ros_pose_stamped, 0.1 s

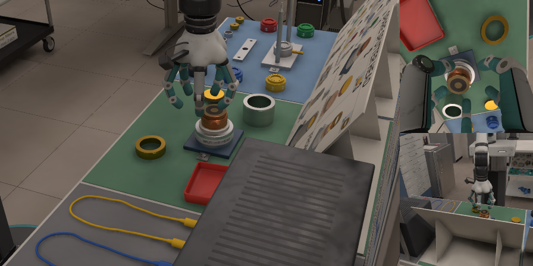R 598 84 110, 0 -1 -100, -28 96 -1, 71, tips 0 -43 146, 42 -14 147, 26 35 146, -25 35 146, -42 -14 147. Base. Camera 902 -790 664, -27 78 -57, 95 33 -1
pose: {position: {x: 0.5977, y: 0.0840, z: 0.1102}, orientation: {x: 0.142, y: -0.990, z: 0.004, w: 0.001}}
gripper: {position: 0.0706}
thumb: {thumb_x: 0.0000, thumb_y: -0.0431, thumb_z: 0.1462}
index: {index_x: 0.0417, index_y: -0.0137, index_z: 0.1469}
middle: {middle_x: 0.0258, middle_y: 0.0349, middle_z: 0.1462}
ring: {ring_x: -0.0254, ring_y: 0.0352, ring_z: 0.1464}
little: {little_x: -0.0416, little_y: -0.0135, little_z: 0.1467}
base: {forward: 0.0000, left: 0.0000, turn_left: 0.000}

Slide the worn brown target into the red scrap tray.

pose: {position: {x: 0.6196, y: 0.0980, z: 0.1052}, orientation: {x: 0.092, y: -0.996, z: 0.002, w: 0.000}}
gripper: {position: 0.0708}
thumb: {thumb_x: 0.0000, thumb_y: -0.0431, thumb_z: 0.1461}
index: {index_x: 0.0417, index_y: -0.0138, index_z: 0.1468}
middle: {middle_x: 0.0258, middle_y: 0.0351, middle_z: 0.1461}
ring: {ring_x: -0.0253, ring_y: 0.0352, ring_z: 0.1463}
little: {little_x: -0.0418, little_y: -0.0136, little_z: 0.1467}
